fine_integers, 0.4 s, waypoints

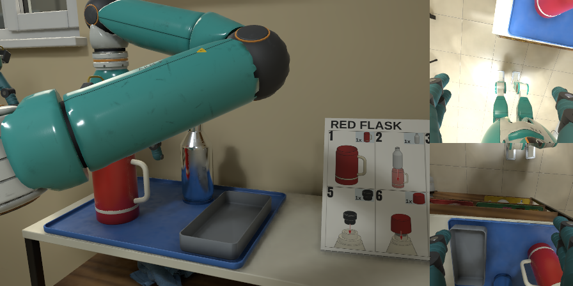R 383 -212 254, 1 0 -100, 0 100 0, 126, tips 0 -75 146, 12 74 147, -12 74 147. L 426 109 309, 0 0 -100, 0 -100 0, 126, tips 0 75 145, 12 -74 147, -12 -74 147. Base. Camera -250 -568 431, 94 26 -23, 26 -97 -3
38337,-21241,25430,-6,31286,-45,12610,0,-7488,14559,1151,7362,14675,-1151,7362,14675,42586,10912,30858,-31404,-3,-22,12610,0,7514,14545,1152,-7403,14656,-1151,-7403,14656,0,0,0

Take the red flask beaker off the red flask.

38339,-21266,30923,-6,31268,52,12610,0,-7487,14559,1151,7360,14675,-1151,7360,14675,42555,10936,30908,-31416,-11,0,12610,0,7514,14545,1151,-7403,14656,-1152,-7403,14656,-2,0,0
